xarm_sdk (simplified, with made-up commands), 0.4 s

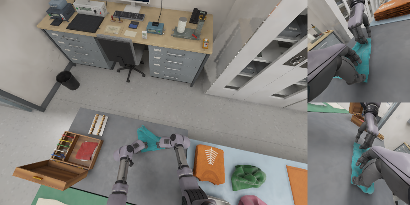R 282 -74 837, -11 6 -99, 20 98 4, 35, tips 15 22 124, 23 72 125, 5 72 125, -11 40 66, -27 38 59. L 272 81 835, -9 -15 -99, -61 79 -6, 35, tips 15 -22 124, 23 -72 125, 5 -72 125, -11 -40 66, -27 -37 59. Base. Camera 220 -2 1819, 41 -1 -91, -3 -100 0
right.set_servo_cartesian([282.4, -74.2, 837.1, 177.7, -7.1, 168.9])
right.set_gripper_position(312)
right.move_thumb(14.9, 21.6, 124.4)
right.move_index(22.7, 71.9, 125.2)
right.move_middle(5.0, 71.9, 125.1)
right.move_ring(-11.3, 39.9, 65.9)
right.move_little(-27.1, 37.7, 59.4)
left.set_servo_cartesian([272.2, 80.9, 834.6, -176.5, -9.3, -143.1])
left.set_gripper_position(313)
left.move_thumb(15.1, -21.8, 124.4)
left.move_index(22.7, -72.1, 125.2)
left.move_middle(5.0, -72.3, 125.3)
left.move_ring(-11.3, -39.8, 65.8)
left.move_little(-27.0, -37.3, 59.3)
base.move(0.0, 0.0, 0.0)

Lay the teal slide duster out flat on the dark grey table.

right.set_servo_cartesian([287.8, -75.4, 821.1, 177.7, -7.1, 169.0])
right.set_gripper_position(313)
right.move_thumb(15.0, 21.7, 124.4)
right.move_index(23.2, 71.9, 125.2)
right.move_ring(-11.6, 40.6, 65.5)
right.move_little(-27.3, 37.6, 59.5)
left.set_servo_cartesian([272.7, 80.1, 819.8, -176.5, -9.2, -143.1])
left.set_gripper_position(315)
left.move_thumb(15.2, -21.3, 124.8)
left.move_index(23.2, -72.0, 125.2)
left.move_middle(5.0, -73.1, 125.4)
left.move_ring(-11.7, -40.4, 65.1)
left.move_little(-26.6, -37.4, 59.1)
base.move(0.0, 0.2, 0.0)
